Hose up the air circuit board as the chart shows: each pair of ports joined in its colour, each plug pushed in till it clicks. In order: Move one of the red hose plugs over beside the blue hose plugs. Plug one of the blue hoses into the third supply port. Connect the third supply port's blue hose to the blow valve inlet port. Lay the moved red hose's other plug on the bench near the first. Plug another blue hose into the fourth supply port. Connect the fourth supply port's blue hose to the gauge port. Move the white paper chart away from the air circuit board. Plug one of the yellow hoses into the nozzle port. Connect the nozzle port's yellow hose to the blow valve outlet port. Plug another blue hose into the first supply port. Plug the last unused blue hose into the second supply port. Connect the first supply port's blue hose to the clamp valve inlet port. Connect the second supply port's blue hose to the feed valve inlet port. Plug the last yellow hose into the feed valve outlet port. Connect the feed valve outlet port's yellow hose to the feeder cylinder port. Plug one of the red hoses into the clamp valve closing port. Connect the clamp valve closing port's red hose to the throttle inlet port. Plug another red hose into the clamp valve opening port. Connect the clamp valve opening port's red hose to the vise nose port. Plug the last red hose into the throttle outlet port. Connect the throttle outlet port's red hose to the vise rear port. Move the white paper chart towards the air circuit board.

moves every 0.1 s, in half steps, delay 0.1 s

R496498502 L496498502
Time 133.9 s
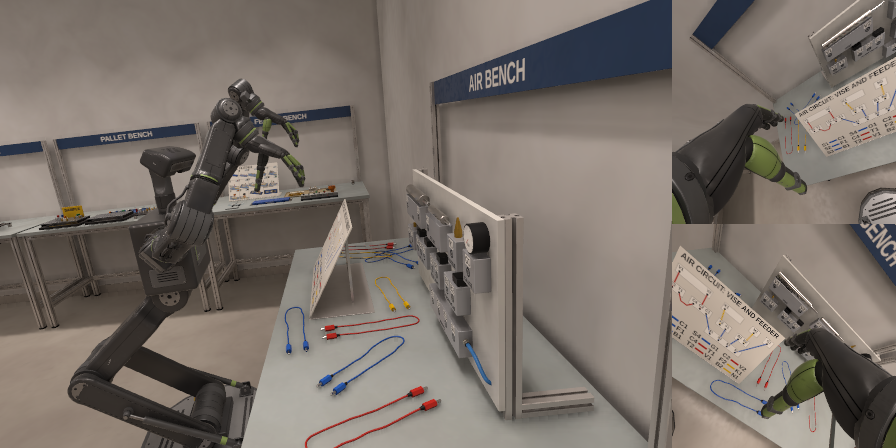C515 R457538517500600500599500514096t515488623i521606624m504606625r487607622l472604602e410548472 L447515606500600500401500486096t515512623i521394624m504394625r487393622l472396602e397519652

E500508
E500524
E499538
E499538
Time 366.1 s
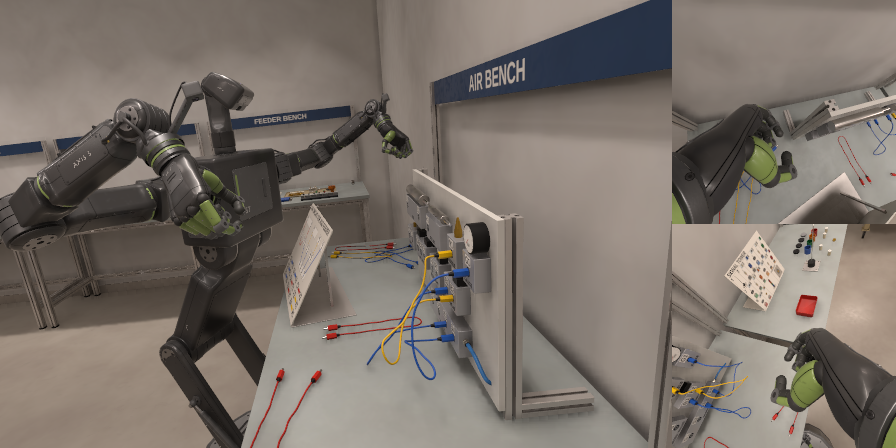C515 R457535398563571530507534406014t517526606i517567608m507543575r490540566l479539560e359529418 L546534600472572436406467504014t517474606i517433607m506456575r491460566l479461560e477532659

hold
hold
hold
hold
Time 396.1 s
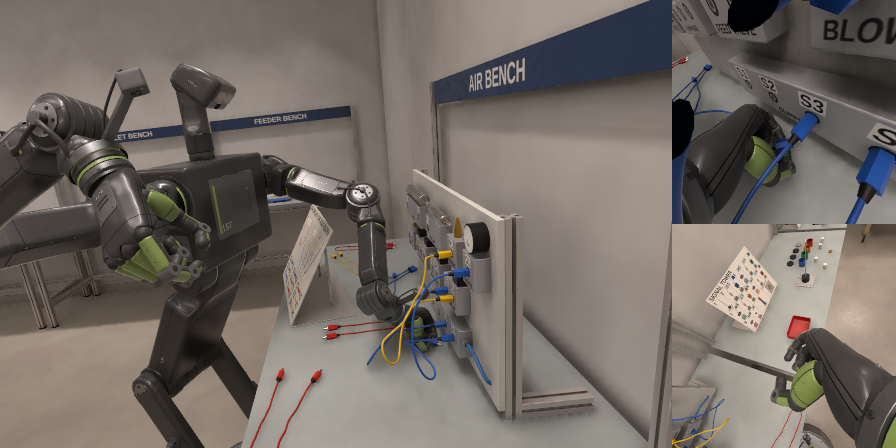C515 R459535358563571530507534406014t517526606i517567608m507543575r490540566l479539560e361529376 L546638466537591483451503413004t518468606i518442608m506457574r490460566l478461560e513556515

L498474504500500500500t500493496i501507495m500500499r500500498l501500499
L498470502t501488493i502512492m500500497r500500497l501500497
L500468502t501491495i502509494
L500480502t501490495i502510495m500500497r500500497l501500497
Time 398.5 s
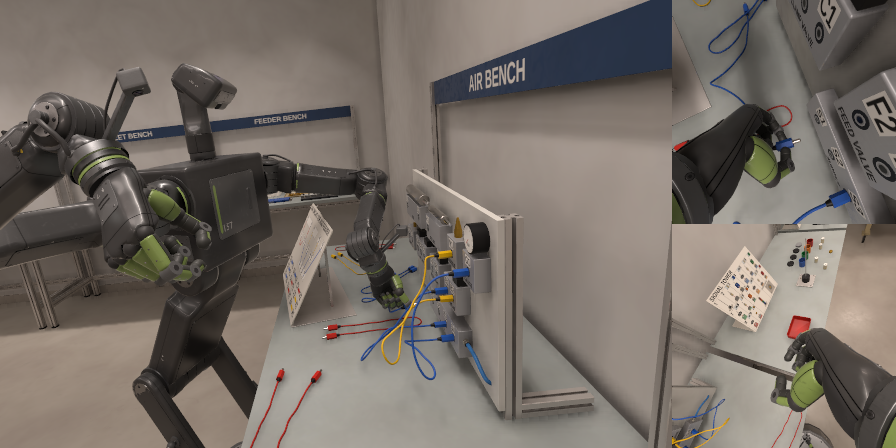C515 R459534358563571530507533406014t517526606i517567608m507543575r490540566l479539560e360529376 L538620482550575456505446416002t518467607i518444609m506455563r490457556l478459551e521550552

L524502513494490502500m500500502
L516500505498494500500
hold
L500498502
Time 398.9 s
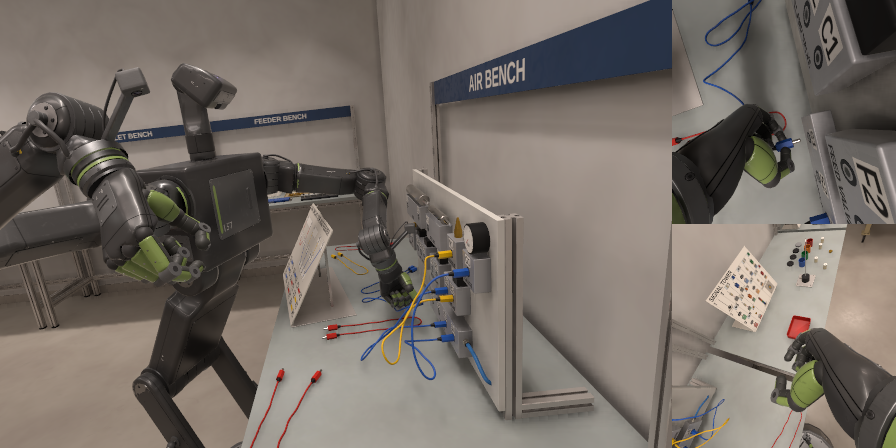C515 R459535358563571530507534406014t517526606i517567608m507543575r490540566l479539560e360529376 L542621484552573456512443419002t518467607i518443609m506455565r490458558l479459553e520551554

hold
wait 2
L508494504
L514492505
L514494505
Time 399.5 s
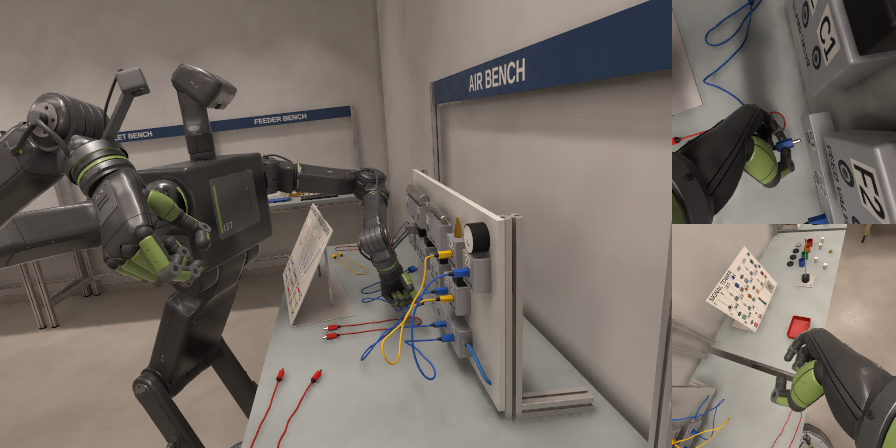C515 R459535358563571530507534406014t517526606i517567608m507543575r490540566l479539560e360529376 L543621485552573456512443419002t518467607i518443609m506455565r490458558l479459553e520550554

L510498502
L508498502
L506498502
L506498504
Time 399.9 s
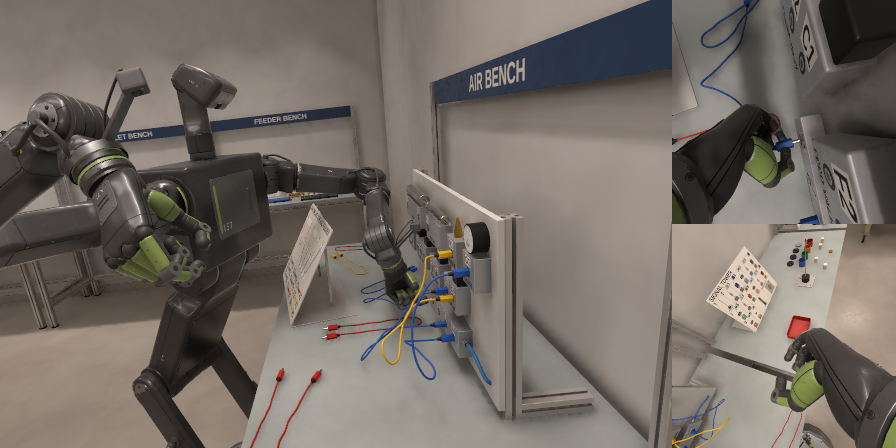C515 R459535358563571530507534406014t517526606i517567608m507543575r490540566l479539560e360529376 L545621485552574456512443419002t517467607i518443609m506455565r490458558l479459553e520550554

L508496504i501506497r500500501l500501501
L510494506t501495497r499500500l500501500
L510492508t502494497i502507496m500500499r500500499l500500499
L506494508i501507496r500499498
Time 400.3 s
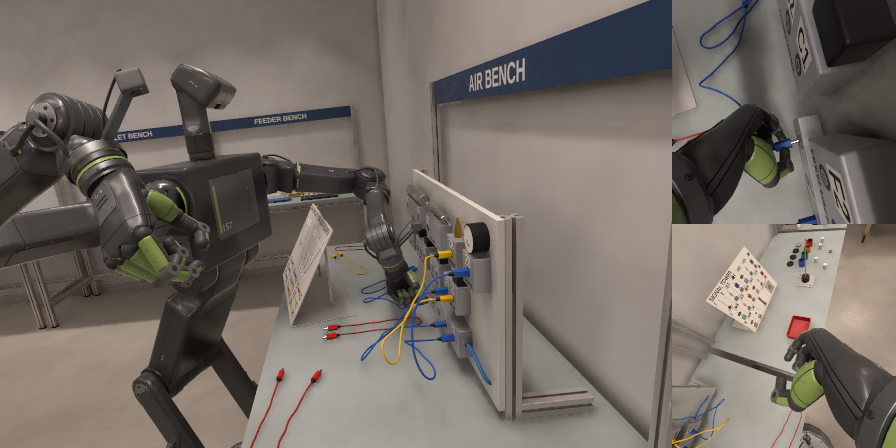C515 R459535358563571530507534406014t517526606i517567608m507543575r490540566l479539560e360529376 L546620485552574456512443418001t516466606i518444609m506455565r490458559l478459553e520550554

Lt502493498i501507496m500500498
Lt502493497i501508495l500499499
Lr500500499
L502498504
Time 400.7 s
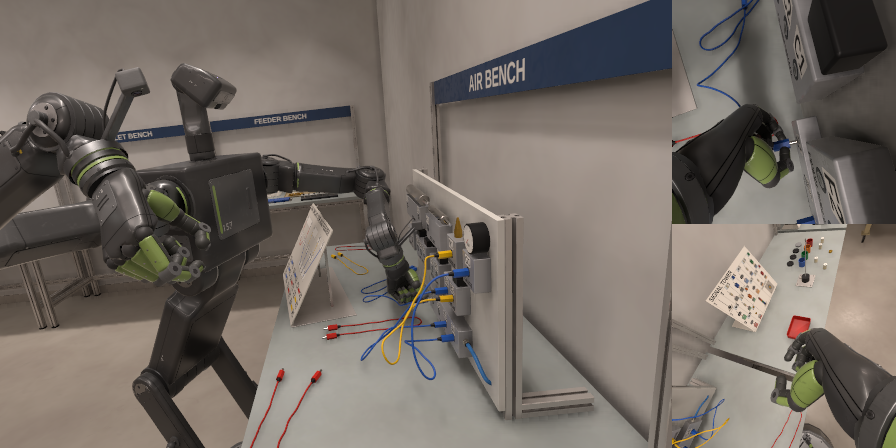C515 R459535358563571530507534406014t517526606i517567608m507543575r490540566l479539560e360529376 L546620486552574456512443419001t517466606i518444609m507455563r490457557l478458551e520549555

L494498504
L488498504
L486500501t501493497i501508496
Lt501496498i501506497
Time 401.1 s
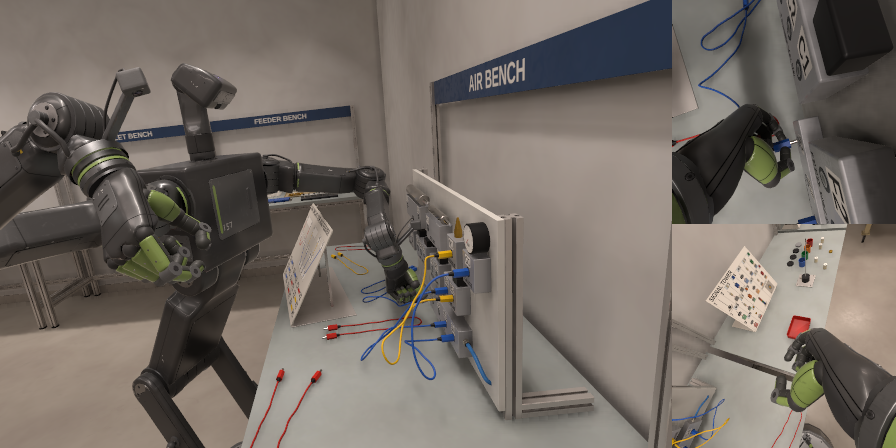C515 R459535358563571530507534406014t517526606i517567608m507543575r490540566l479539560e360529376 L545620486552573456512443419001t518466606i518444609m507455563r490457556l478458551e520550555

L494498502i501505498m500500501r500500501l501501501
Lm500500502
Li501505497r500501502
Ll500500501
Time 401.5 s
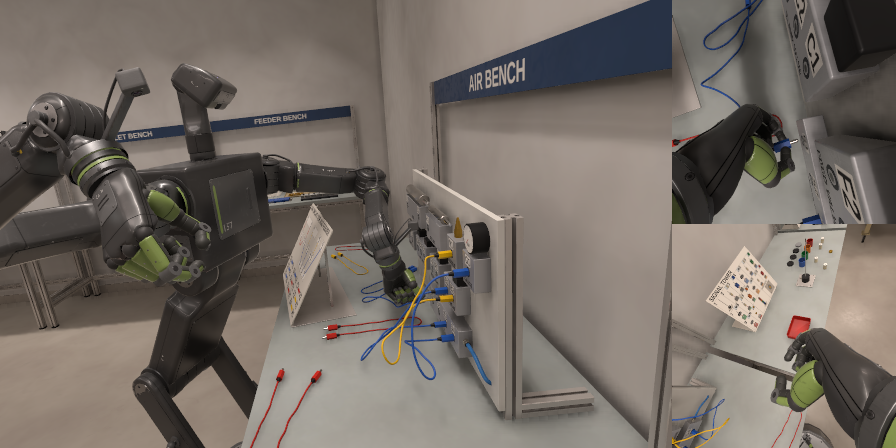C515 R459535358563571530507534406014t517526606i517567608m507543575r490540566l479539560e360529376 L544620486552573456512443418002t518466607i518443609m507455564r490457557l479459552e520550555

hold
L500498502
L500500502
L502504498
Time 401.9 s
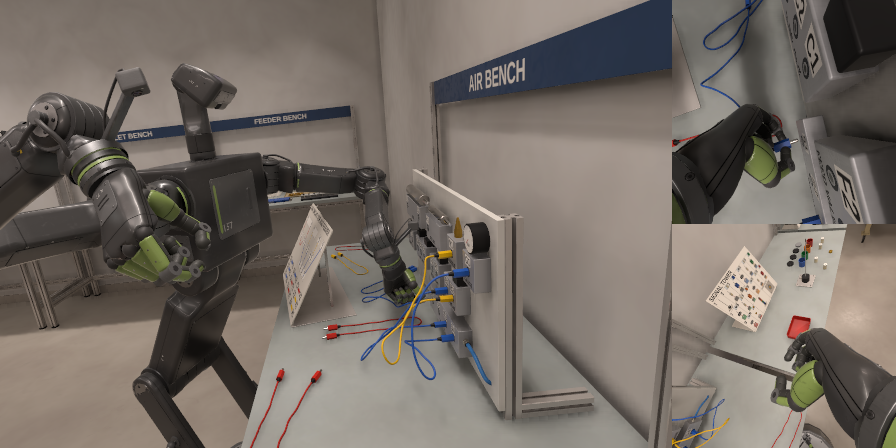C515 R459535358563571530507534406014t517526606i517567608m507543575r490540566l479539560e360529376 L544620486552573456512443419002t518466606i518443609m507455565r490458558l478459553e520550555

L504508494
L506506496
L508502500
L508498502
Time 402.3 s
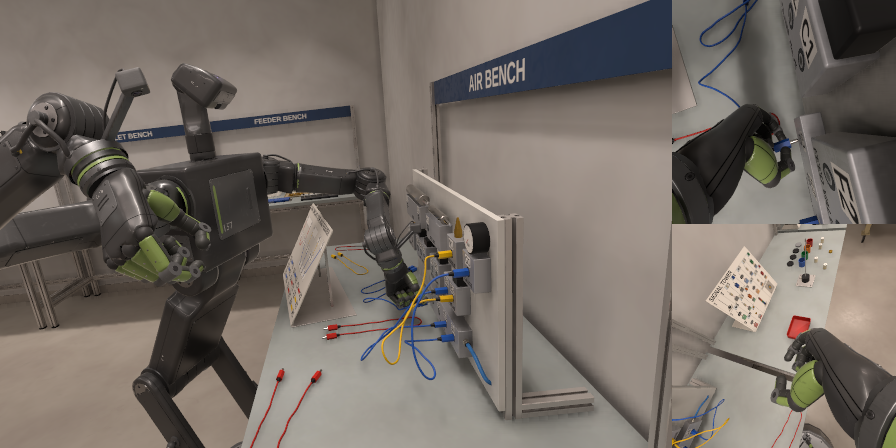C515 R459535358563571530507534406014t517526606i517567608m507543575r490540566l479539560e360529376 L546621485552574456512443418002t518466606i518443609m507455565r490458558l478459553e520550554

L506498502498500500500
L506498502
L506498504
L506494506
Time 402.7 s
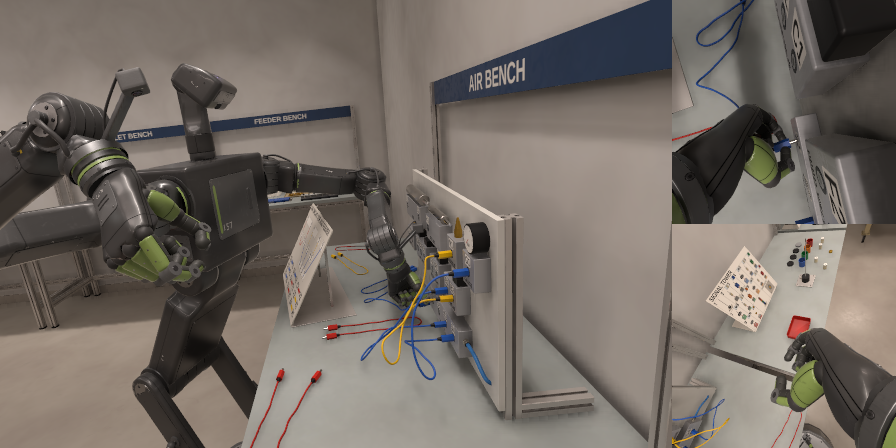C515 R459535358563571530507534406014t517526606i517567608m507543575r490540566l479539560e360529376 L547621485552573456512443419002t518466606i518443609m507455565r490458558l478459553e520550554

L506490508t500496499i501506497m500500501
L506492508i501507496
L504496506t500494497m500500499r500499499l500500499
Li502508496m500500498r500499498
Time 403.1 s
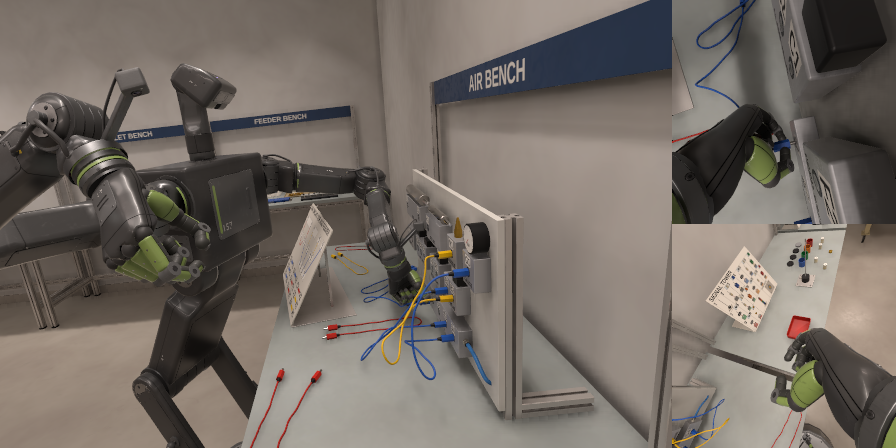C515 R459535358563571530507534406014t517526606i517567608m507543575r490540566l479539560e360529376 L548620485552573456512443419002t517466607i518443609m507456565r490458558l478459553e520550555

Lt502493497l500499499
Lt502492496i502509495
Lm500499499
Ll501500499
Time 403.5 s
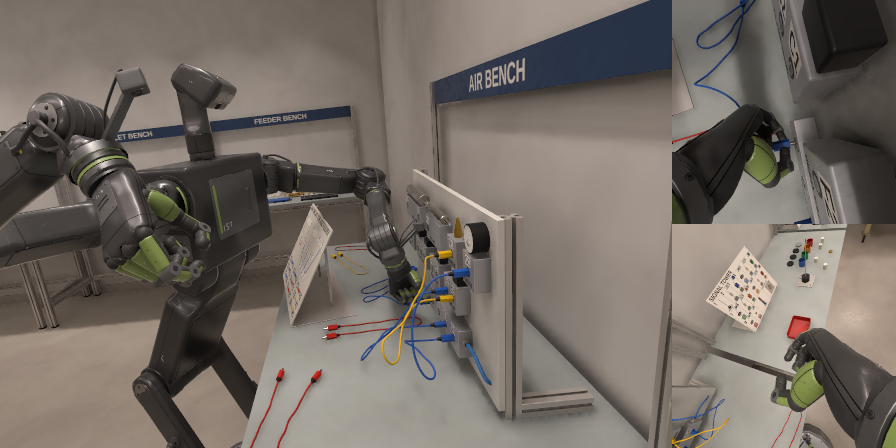C515 R459535358563571530507534406014t517526606i517567608m507543575r490540566l479539560e360529376 L548621485552573456512443419002t517466606i519443609m507455563r490457557l478458551e520550555

Lt502490496i502511494l501500500
Lt502483491i503517489m500501501r500500501
L504496502t504477486i504522483r499500500
L508494500
L510496500i504523483m500500499
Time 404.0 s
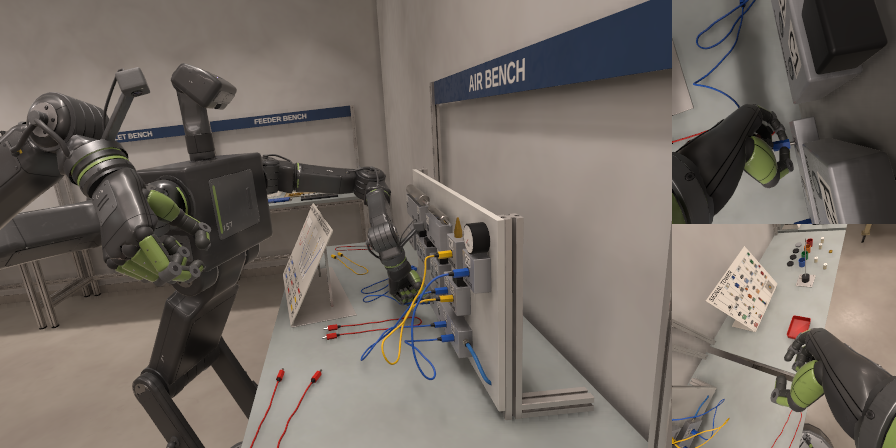C515 R459535358563571530507534406014t517526606i517567608m507543575r490540566l479539560e360529376 L548620486552573456512443419001t516465606i519443609m507456564r490457557l478458551e520550555

L512496500
L514496503m500499499r500499499
L516496503
L516496503
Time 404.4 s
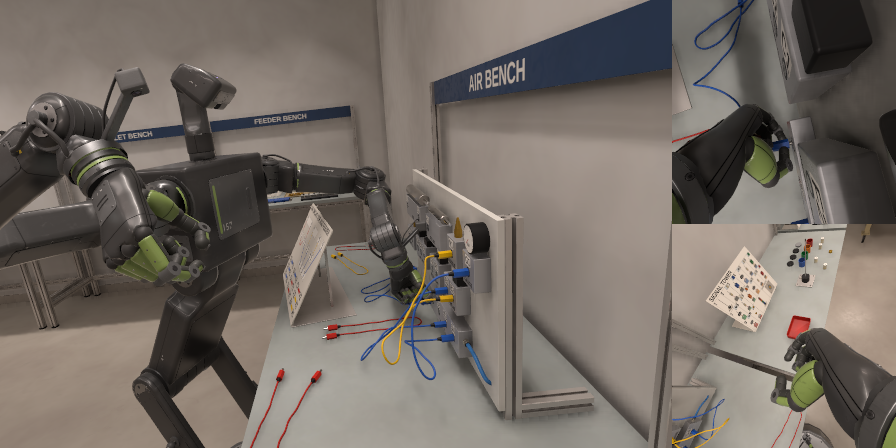C515 R459535358563571530507534406014t517526606i517567608m507543575r490540566l479539560e360529376 L549620485551574456512443419001t516465606i518443609m507455563r490457556l478458551e520550555

L516494501
hold
hold
hold
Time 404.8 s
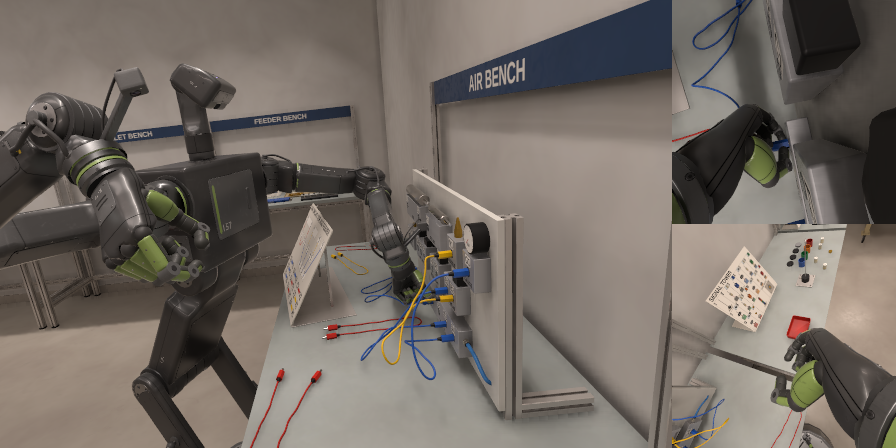C515 R459535358563571530507534406014t517526606i517567608m507543575r490540566l479539560e361529376 L550620485552574456512443419001t515465606i518443609m507455563r490457556l478458551e520550555

hold
L506496502t505478486i505523483l500500499
L502498502t504484491i504517488m500501502r500501501l500501501
L488500500t503496498i501503495m500502507r500501504l501502505
L472502499t502505500i499493498m500500508r501504507l501501505
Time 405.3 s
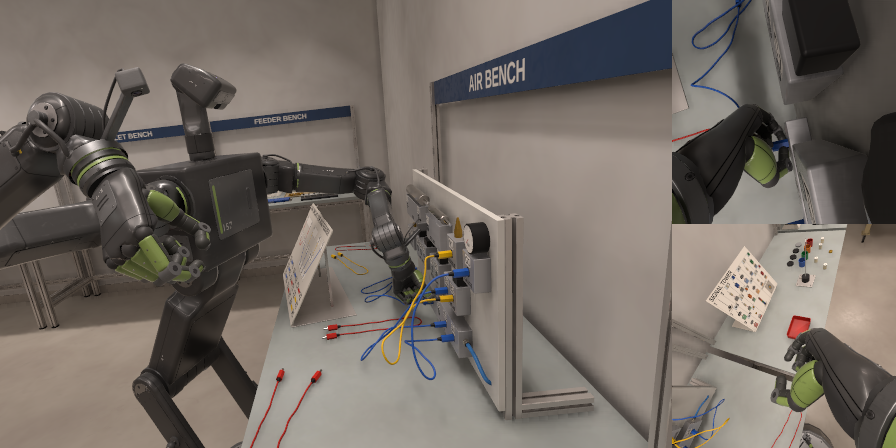C515 R459535358563571530507534406014t517526606i517567608m507543575r490540566l479539560e360529376 L550621485552573456512443419001t516465606i518443609m507456565r490458558l478459553e520550555

L460502498t501507501i499491499m500501508r500502508l500501504
L458500500t500507501i499491500
L474498501t500503501i500496501m500501503r500499504l500500502
L490500502t500500499i500500501
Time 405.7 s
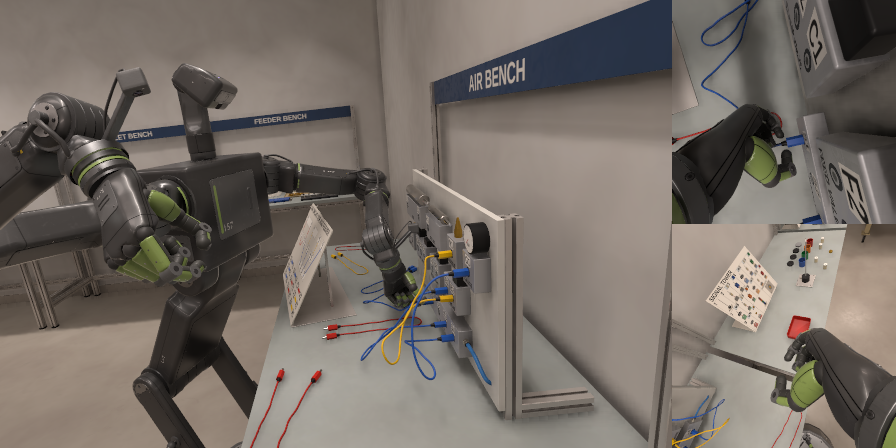C515 R459535358563571530507534406014t517526606i517567608m507543575r490540566l479539560e360529377 L543621485552573456512443419012t518472607i518434607m507457573r490460565l478460557e520551554

Lt500499499i500501500r500500501
Li500501500l500500501
hold
hold
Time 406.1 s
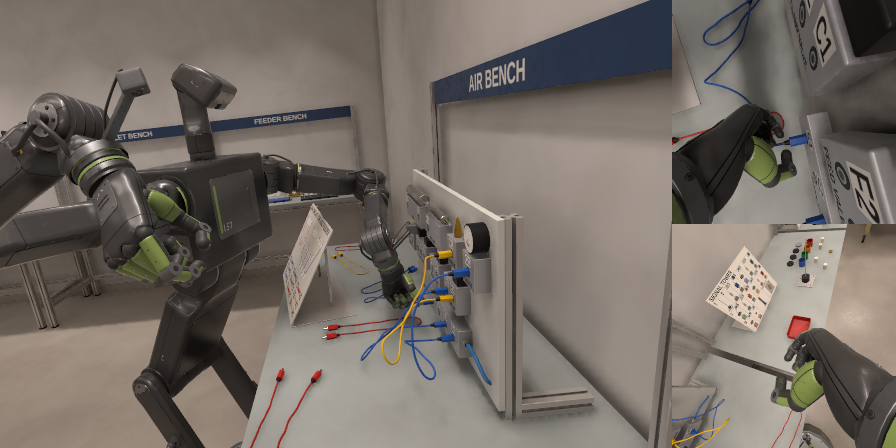C515 R459535358563571530507534406014t517526606i517567608m507543575r490540566l479539560e360529376 L543621485552573456512443419010t518471606i518435608m507457574r490460566l478460558e520551554

Lt500496500i501505500l501501501
hold
Lt500496500i500505500
Li500505500
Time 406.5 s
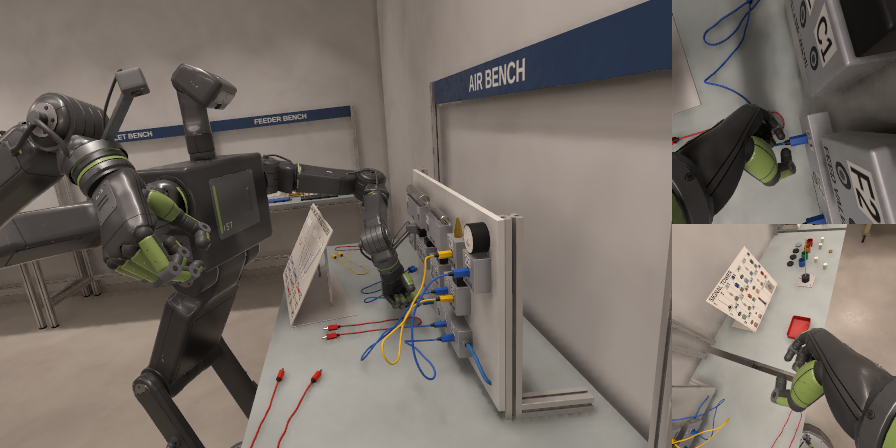C515 R459535358563571530507534406014t517526606i517567608m507543575r490540566l479539560e360529376 L543621485552573456512443419004t518468606i518439608m507457574r490460567l479461559e520551554

Lt500498500
Lt500502500i500501500
Lt500496498i501506497m500499499r500500498l500500499
Lt500497500i500501500m500499501r500500499l500500501
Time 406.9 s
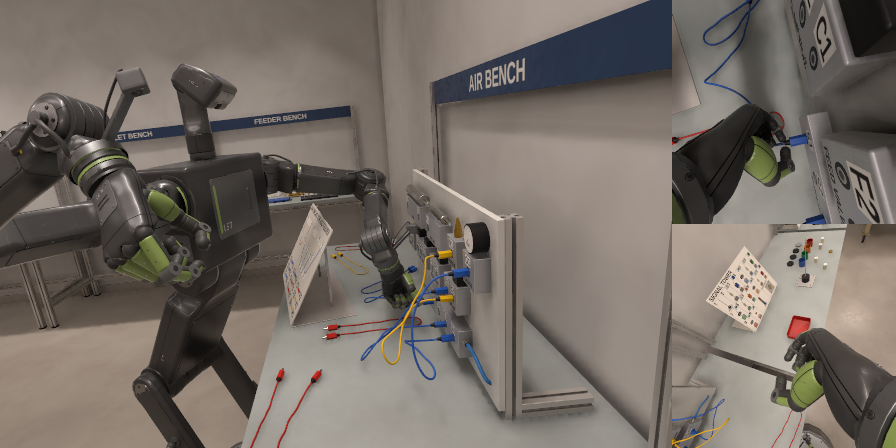C515 R459535358563571530507534406014t517526606i517567608m507543575r490540566l479539560e360529376 L543621485552573456512443419002t518467606i518443608m507457573r490460566l479461559e520551554

Ll500500501
Lt500497499i500504499m499500500l501500500
L502498502t501492495i502510495m500500497r500500497l500500497
L510498502l501500497
L516498503t500496498i501506497m500500497r500500497
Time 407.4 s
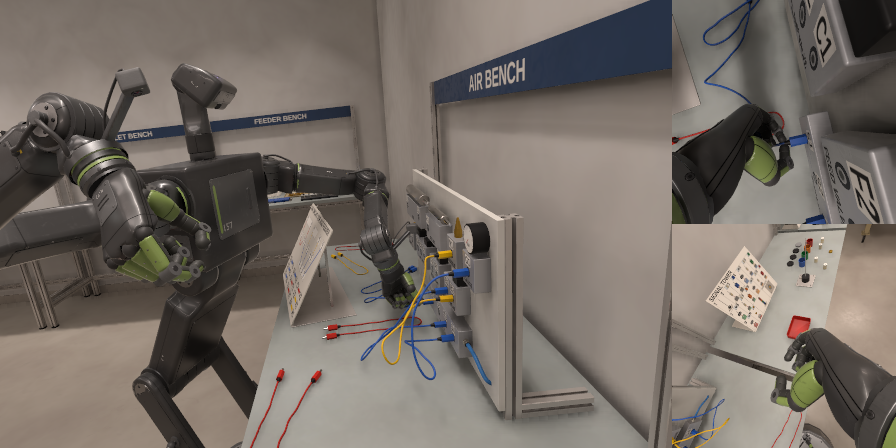C515 R459535358563571530507534406014t517526606i517567608m507543575r490540566l479539560e360529376 L543621485552573456512443419000t518462605i519446607m506456572r490460564l479461558e520551554

L520496503t500497499i500504498m500500497r500500497l501499498
L522496503t501498500i501503499m500500497l501500498
L524498503t501499501i500503500m500500497r500500497l500500498
Lt502500501i500503500m500500497l500500498
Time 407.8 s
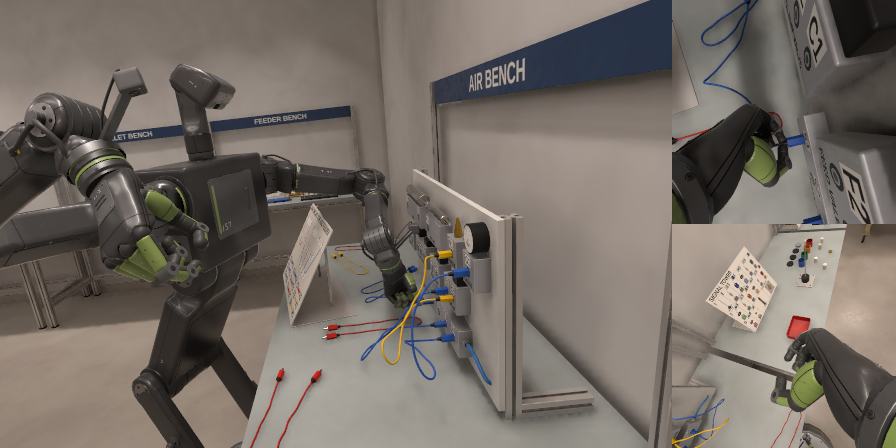C515 R459534358563571530507534406014t517526606i517567608m507543575r490540566l479539560e360529376 L544622485551574456512443419000t516462604i519446607m507456568r490460561l479460555e520551554

L524496503r500499498
L516496503i500502500l500499499
L504496502t501500500m500500501r500499500l500499500
L498498502m500500502r500499501l500500501
